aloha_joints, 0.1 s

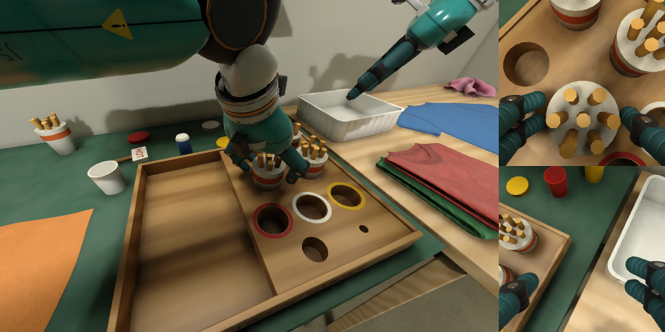R joints 53 99 -60 115 -87 39 -89, 460 -370 168, 46 27 -85, 50 -87 0, 79, tips 0 -49 146, 12 48 147, -12 48 147. L joints 73 16 -72 97 -130 75 -48, 397 -140 68, 26 -32 -91, -78 -62 -1, 67, tips 0 43 145, 12 -40 147, -12 -41 147. Torso joints 485. Base. Head -20 40. Camera 188 -29 271, 72 -26 -64, -34 -94 0
[1.267, 0.283, -1.252, 1.690, -2.269, 1.304, -0.841, 0.53, 0.000, 0.043, 0.145, 0.012, -0.040, 0.147, -0.012, -0.041, 0.147, 0.930, 1.727, -1.049, 2.001, -1.515, 0.677, -1.546, 0.63, 0.000, -0.049, 0.146, 0.012, 0.048, 0.147, -0.012, 0.048, 0.147, 0.485, 0.000, 0.000, 0.000, -0.350, 0.700]

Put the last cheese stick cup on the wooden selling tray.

[1.267, 0.283, -1.252, 1.690, -2.269, 1.304, -0.841, 0.57, 0.000, 0.046, 0.145, 0.012, -0.044, 0.146, -0.012, -0.044, 0.146, 0.930, 1.727, -1.049, 2.001, -1.515, 0.677, -1.546, 0.63, 0.000, -0.048, 0.146, 0.012, 0.047, 0.147, -0.012, 0.047, 0.147, 0.485, 0.000, 0.000, 0.000, -0.349, 0.700]
